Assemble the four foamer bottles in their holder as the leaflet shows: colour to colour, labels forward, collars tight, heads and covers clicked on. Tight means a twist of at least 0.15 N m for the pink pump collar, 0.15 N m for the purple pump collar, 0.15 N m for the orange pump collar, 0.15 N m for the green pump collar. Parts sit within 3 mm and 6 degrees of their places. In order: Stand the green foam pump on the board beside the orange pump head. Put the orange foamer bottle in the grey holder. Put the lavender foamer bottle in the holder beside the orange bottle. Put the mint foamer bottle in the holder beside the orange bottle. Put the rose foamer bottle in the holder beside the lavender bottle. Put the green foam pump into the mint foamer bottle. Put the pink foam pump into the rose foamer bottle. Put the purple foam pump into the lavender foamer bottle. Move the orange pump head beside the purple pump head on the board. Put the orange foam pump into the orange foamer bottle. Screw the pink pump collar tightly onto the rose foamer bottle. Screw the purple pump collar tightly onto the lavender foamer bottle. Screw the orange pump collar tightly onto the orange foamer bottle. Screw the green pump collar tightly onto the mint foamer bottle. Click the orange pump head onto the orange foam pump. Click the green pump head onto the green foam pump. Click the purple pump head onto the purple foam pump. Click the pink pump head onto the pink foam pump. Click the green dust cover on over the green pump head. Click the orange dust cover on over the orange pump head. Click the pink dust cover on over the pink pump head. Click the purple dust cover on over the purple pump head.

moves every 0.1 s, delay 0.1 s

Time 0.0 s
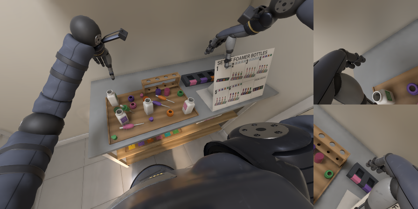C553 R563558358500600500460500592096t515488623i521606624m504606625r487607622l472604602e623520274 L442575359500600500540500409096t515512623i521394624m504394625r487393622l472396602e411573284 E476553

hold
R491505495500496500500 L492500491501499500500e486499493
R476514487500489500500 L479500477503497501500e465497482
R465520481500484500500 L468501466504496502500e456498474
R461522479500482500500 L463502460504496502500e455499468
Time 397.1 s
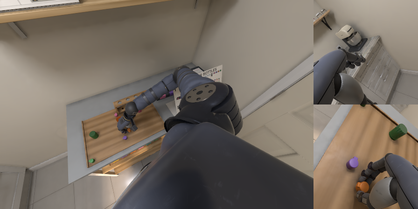C555 R450664317516598506407517469015t515530624i524560625m507561625r491541557l479540552e531581355 L359577203467594510590534474096t515512623i521394624m504394625r487393622l472396602e426529116 E446555

R522467522
R530474530500501500500t501510497m499496498r499501499
R534483535t501512497i499494499m499495498r500502499l500501499
R535488538t501513496i499493498
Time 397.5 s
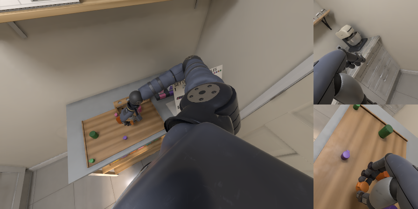C555 R460652327516598506406517470015t515530624i524560625m506560625r490542556l478541551e547569357 L359577203467594510590534474096t515512623i521394624m504394625r487393622l472396602e426529116 E446555

R535489538500501499500t501509498i499495499m500496499
R535489538m500496498
R535489537499501500500
R535490538499501500500t500508498
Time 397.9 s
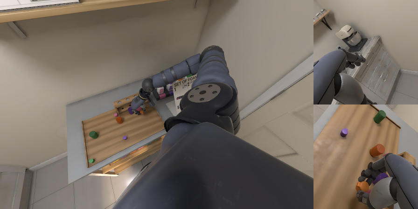C555 R476647344517598506406518471015t515531624i524560626m506561625r490543556l478542550e563558354 L359577203467594510590534474096t515512623i521394624m504394625r487393622l472396602e426529116 E446555

R536490538500501500500
R536490538
R535490538500501499500
R535490537
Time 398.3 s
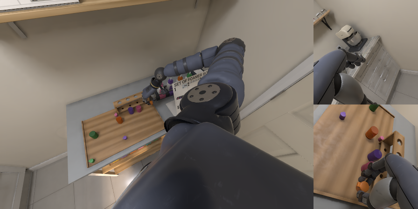C555 R490643358516599505406517472015t515530624i524560626m506561625r490543556l478542550e571552350 L359577203467594510590534474096t515512623i521394624m504394625r487393622l472396602e426529116 E446555

R535490537500501500500
R535490538
R536489538
R536489538500501500500
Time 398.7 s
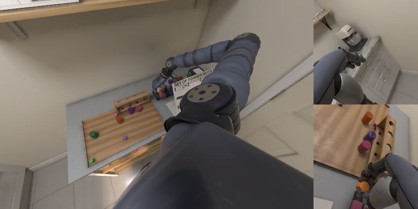C555 R508637377516599505405517474015t515530624i524560626m506561625r490543556l478542550e577546345 L359577203467594510590534474096t515512623i521394624m504394625r487393622l472396602e426529116 E446555

R535490537
R535490537500501499500
R535489538
R535489538
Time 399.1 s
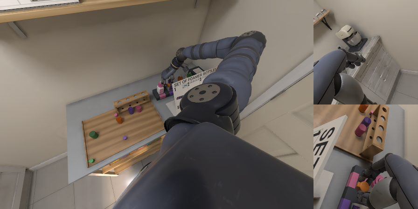C555 R523633394517599504405517475015t515530624i524560626m506561625r490543556l478542550e578545345 L359577203467594510590534474096t515512623i521394624m504394625r487393622l472396602e426529116 E446555

R536490538501501500500
R535491537t501509498i499494498
R534493536500501499500
R528499530
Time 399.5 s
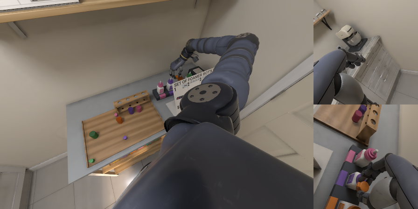C555 R539628410516599504404517476015t515530624i524560626m506561625r490543556l478542550e572550348 L359577203467594510590534474096t515512623i521394624m504394625r487393622l472396602e426529116 E446555

R521505522t501511496i498493497
R511505512t501513496m500495498
R504501504t501511497
R501499500t501509498i499494499m500496499
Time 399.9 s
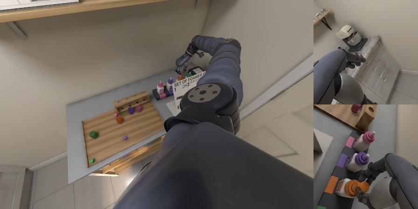C555 R547630418517599504404517476014t515531624i524560625m506561625r490543556l478542550e567554351 L359577202467594510590534474096t515512623i521394624m504394625r487393622l472396602e426529116 E446555

Rt501508498
Ri499495498
R500501499500501503500
R500502499499501505500
